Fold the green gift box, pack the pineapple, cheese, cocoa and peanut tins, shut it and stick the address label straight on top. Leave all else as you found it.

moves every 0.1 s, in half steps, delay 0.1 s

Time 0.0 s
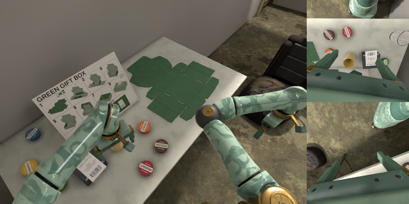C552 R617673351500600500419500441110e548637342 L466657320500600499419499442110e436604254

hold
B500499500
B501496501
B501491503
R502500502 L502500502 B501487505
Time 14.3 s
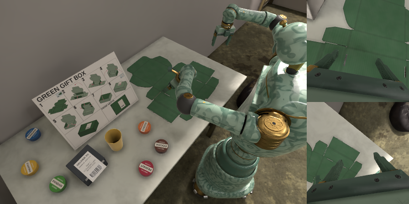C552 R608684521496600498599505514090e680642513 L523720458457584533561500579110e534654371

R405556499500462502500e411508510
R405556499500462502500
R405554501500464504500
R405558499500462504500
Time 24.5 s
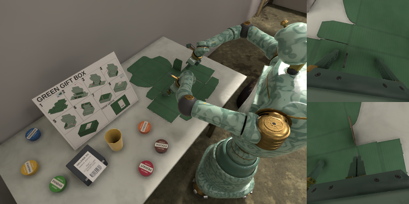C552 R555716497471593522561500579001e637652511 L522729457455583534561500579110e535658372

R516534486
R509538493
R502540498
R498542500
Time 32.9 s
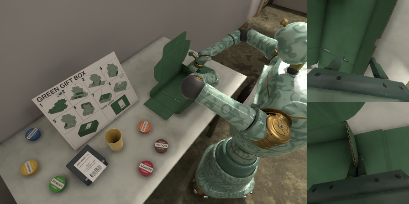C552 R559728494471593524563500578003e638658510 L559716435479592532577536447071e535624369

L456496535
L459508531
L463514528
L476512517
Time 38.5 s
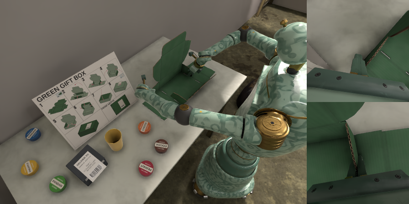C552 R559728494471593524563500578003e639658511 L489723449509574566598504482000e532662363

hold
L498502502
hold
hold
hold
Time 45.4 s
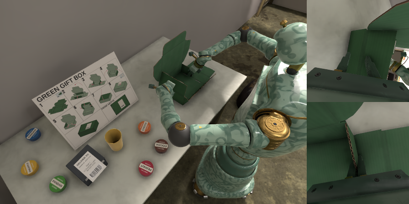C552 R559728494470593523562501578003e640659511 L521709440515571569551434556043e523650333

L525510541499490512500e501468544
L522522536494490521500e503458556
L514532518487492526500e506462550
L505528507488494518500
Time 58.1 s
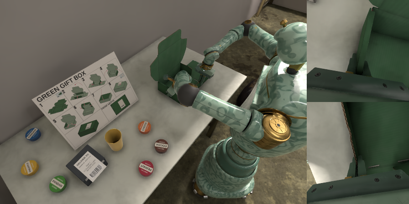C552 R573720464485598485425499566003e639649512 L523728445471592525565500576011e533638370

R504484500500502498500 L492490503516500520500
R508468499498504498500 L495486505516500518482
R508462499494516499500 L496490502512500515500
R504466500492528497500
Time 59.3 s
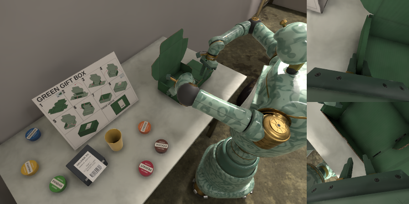C552 R574704464479595478466514593030e648646514 L521724445461586533565500576010e533635368

R505500505488530497500 L478500484502494502500e497494492
R507502507490528497470 L478500486500494502500e497496492
R509504509490528497500 L480500486500494502500e495502491
R507504509490528499500 L480500486500494502500e495502491
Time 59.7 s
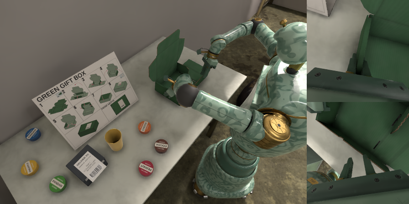C552 R575704466475594475487522597022e653648515 L517724443459585533562500579010e532634366

R507502511490528499500 L480500486500496502500e497496492
R507504511490530497500 L481500488500496502500e497500494
R507504511490530497500 L481500488500494502500
R505504511490528497500 L480500486500494502500
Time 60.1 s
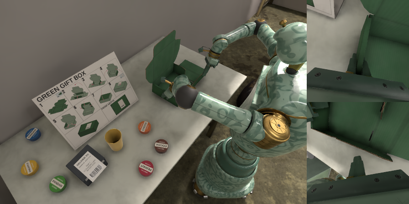C552 R577705468471592474509530595000e658649515 L513724440458585531559500581010e531634364

R505504511490528497500 L480500486500494502500
R505502511490530497500 L481500488
R505504511490530497500 L482500488500496502500
R501508512490528497500 L482500488502494502500
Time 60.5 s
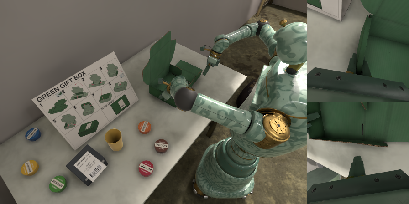C552 R578706471467591473530537588000e663650515 L509724437456585529556500583010e530634362

R497520510492524497500 L481500488500494502500
R493538509494518499500 L481502488500496502500
R484566502 L483506490500496502500
R476584503e471530497 L487512491
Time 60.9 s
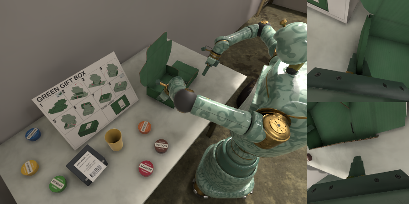C552 R578710473464589474546542578000e665653515 L505724435455585527552500585010e529635360

R472556534500500500500e478514499 L491512495
R466516568 L494510499503500506500
R448496574
R428492559
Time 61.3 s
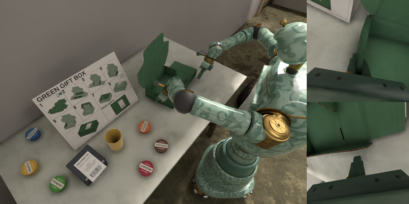C552 R572722481464589473547542578000e660656514 L504725434457587525550500586010e529635360

R413492532
R406494505
R411494476
R420496451
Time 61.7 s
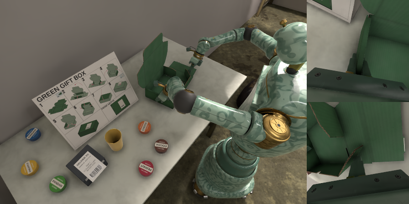C552 R554721488464589473547542578000e645658512 L504725433457587525549500587010e529635360

R443498428
R466500413
R496502410
R516504414
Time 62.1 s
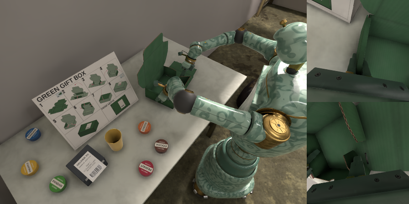C552 R541720474464589474547542578000e631659507 L504725433457587525550500587010e529635360

R519502441
R511502475
hold
hold
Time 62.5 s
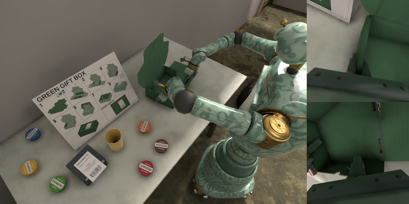C552 R544721462463589474547542578000e629661507 L504725434457586526551500586010e529635360

hold
R497460523498500500500e507474509
R491422545494500501500e514456515
R491410561494498503500
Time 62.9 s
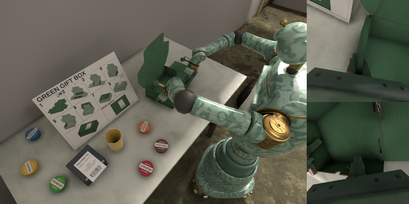C552 R544718463463589473547543578000e630659507 L504725434457587525551500586010e529636360

R498422569494498503500
R508450582494498501500
R517478597494500501500
R526496602494500503500
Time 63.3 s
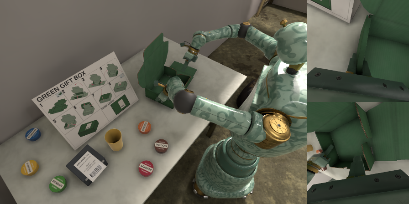C552 R544702476462587469545546576000e636651511 L504725434457587525550500586010e529635360

R528502603494500503500
R528502601494500501500
R528504603494498501500
R532514599491498505500
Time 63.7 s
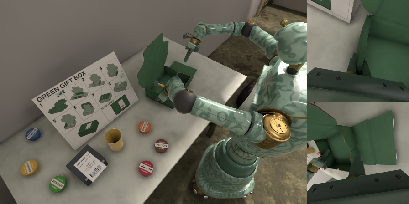C552 R550701501461585464544551574000e643651513 L504725434457587525550500586010e529636360

R535526591487500508500
R537544578481500512500
R533562563480500514500
R521584538487500510500
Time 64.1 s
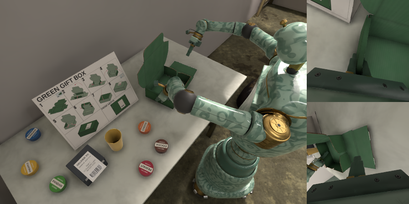C552 R556705519458580457542559569000e645655513 L504725434457587525550500586010e529635360

R508592513496500502500
R500562502
hold
hold
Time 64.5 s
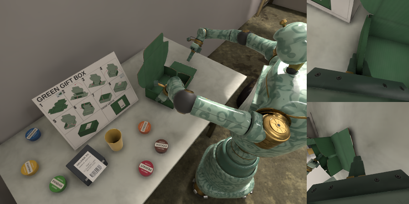C552 R560723526454573450538567564000e640664510 L504725434457587525550500586010e529635360

hold
R500500500
hold
R502498498
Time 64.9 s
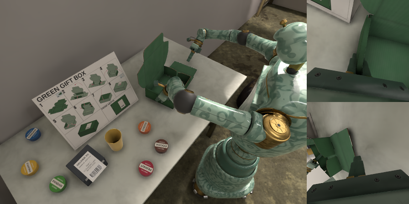C552 R560724526454574450538567564000e640664510 L504725434457587525550500586010e529635360

hold
R500498498
hold
hold
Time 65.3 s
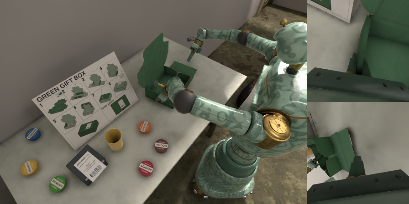C552 R560723526454574451538567564000e641664510 L504725434457587525550500586010e529635360

L494504499510502503500
R500500500 L494502497516502500500
L493500495518500498500
L494498497518502498500
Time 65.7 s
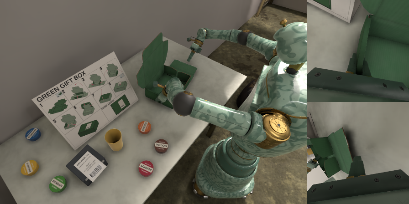C552 R561723526454574451538567564000e641664510 L503724433458586530550495586010e528636356

L494498497518502496500
R495500493 L496496496516500496500
R474500463500498500500 L496496498510500499500
R452502431 L500498500
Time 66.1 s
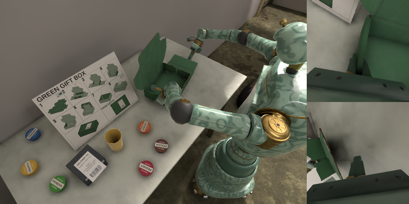C552 R560723526454574451538567564000e641664510 L502724432462584538550484585010e525638349

R446496418500498500500 L502502502496500502500e504494516
R453486423 L504504504489500507500e507490529
R470472449 L504506504487500510500
R485460472500500500540 L505508505487500510500
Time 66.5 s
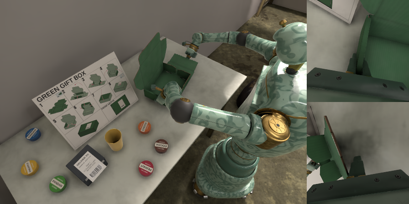C552 R549722510455574450537567565000e640665509 L502724432461584537550486585010e526637351

R490454479500500500540 L503510506487500512500
R490456479500500500532 L503510506487500514500
R485464476
R480468468500500502500 L500508502497498508500
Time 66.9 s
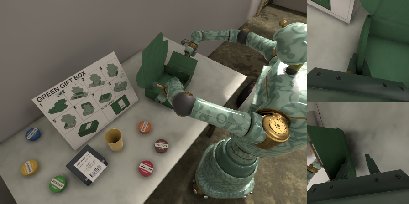C552 R547715504455574450537567565044e640662510 L503724433458586529551496586010e528636358

R475472457503508508500e508488503
R470476451508516513500
R468486449512518517500
R467496456512516517500
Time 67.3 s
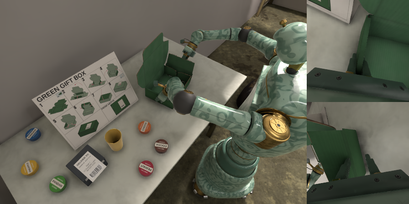C552 R541708495448573456538566565044e641659511 L503724434457586527551499586010e528635359

R477498473507510511500
hold
hold
hold
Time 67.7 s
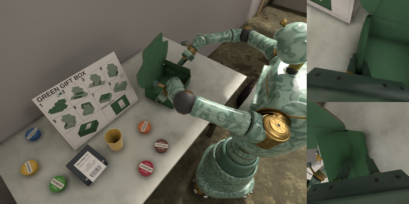C552 R537707490439571465538565566043e643660511 L503724433457586526551499586010e528636359

R480504480504502502500 L500508502
R466510466513508505500
R472522469522508501500
R488536483532508494491
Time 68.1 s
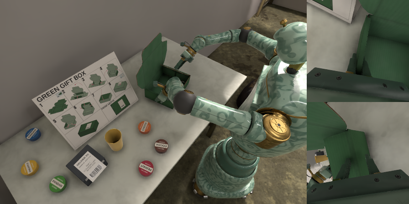C552 R533708487437571470538563568043e640660511 L503725433457587525549500587010e529636359

R498536496535508492500
R502530504535506492500
R503520506521504493500
hold
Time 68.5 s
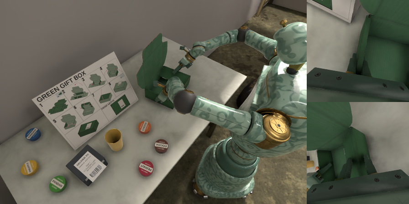C552 R532713484437577488543547577035e635657509 L503725433457587524550500587010e529636360

R502512504
hold
R502512504505502495494
R501518508517502492500
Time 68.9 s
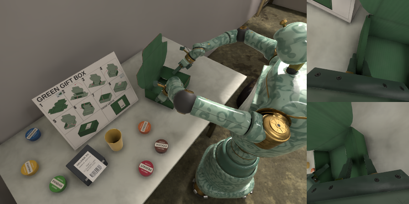C552 R532713484438578493544542579035e634657509 L503725433457587524550500587010e529636360

R499526510529502489500
R497530508534502484500
R501532508536502480500
R503532510536502478500
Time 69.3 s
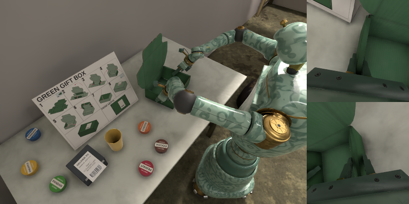C552 R531717485443582507547525585030e628656507 L503725433457587524550500587010e529636360

R505530509532502478500
R505522507519502476500
R507522509507502473500
R507524511501504472500
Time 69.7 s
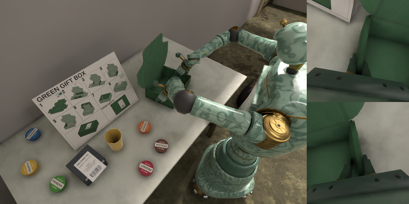C552 R531721485455586525549500587030e618653502 L504725433457587525550500586010e529636360

R509524511501504472469
R509520511498502482500
R509518511495500495500
R510516513490500499500
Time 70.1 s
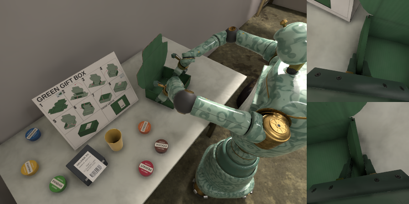C552 R531723485468592523549495587030e614651499 L504725433458587524550500587010e529636360

R510514513488502501500
hold
R505514507502500496500
R505514505
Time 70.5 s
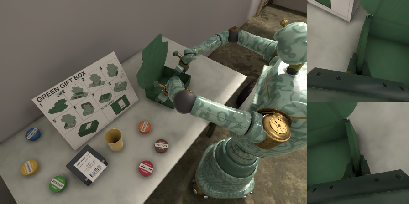C552 R532722486464592515549505587015e618653501 L504725433458587524550500587010e529636360

Re494496497
hold
hold
R507504509
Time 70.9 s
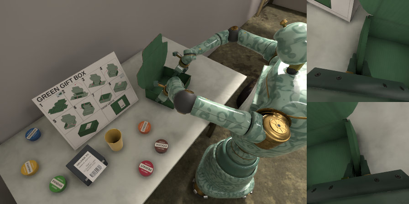C552 R532722486464592516549504587015e617652501 L504725433458587524550500587010e529636360

R509496511504500496500
R508494513502500498500
R505494511496500500500
R505496509494500501500
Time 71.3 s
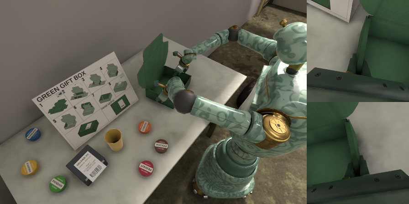C552 R533722487465592517549503587011e618651502 L504725434457587525551500586010e529636360

hold
hold
R503504506496500498500
R505512505498500498500
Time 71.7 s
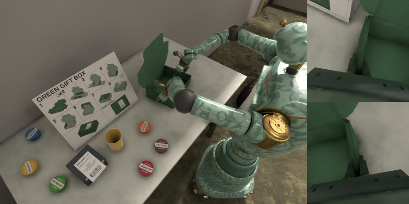C552 R533722488465592518550502587011e618651502 L504725434456586525551500586010e529636360

R505518505500500498500
R505526505504500500500
R505532505504500502500
R507536505504500502500
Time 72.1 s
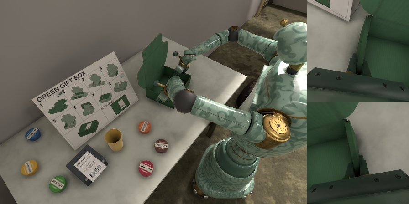C552 R532722488465592519549501587011e617652501 L504725434458587524550500587010e529636361

R507544505502500500500
R506548503500500500500
R506542503
hold
